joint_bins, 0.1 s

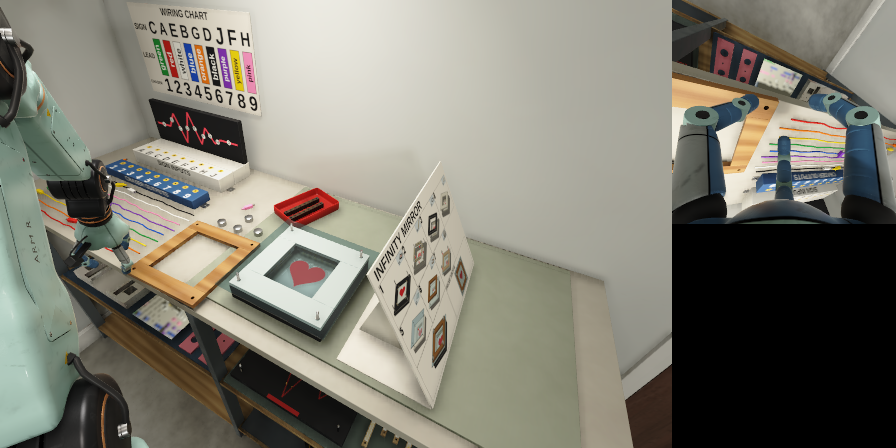R joints -23 22 113 9 23 -39, 440 227 905, 18 20 -96, 58 77 27, 64, tips 0 -40 147, 35 20 147, -35 20 146. Torso joints 255. Base. Camera -141 -247 1445, 79 -7 -61, -7 -100 3

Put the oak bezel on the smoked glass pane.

128 131 119 118 141 108 116 128 128 128 128 128 128 128 128 128 128 128 128 128
